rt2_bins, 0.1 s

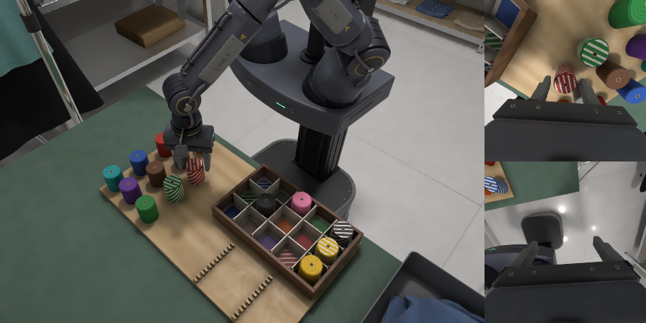R 281 -301 261, 0 0 -100, 0 -100 0, 110. L 503 74 70, 0 0 -100, 67 -74 0, 57. Base. Camera 806 611 780, -43 -49 -76, -75 66 -1

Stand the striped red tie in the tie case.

0 128 128 128 128 128 128 0 128 128 128 128 128 128 123 128 128 128
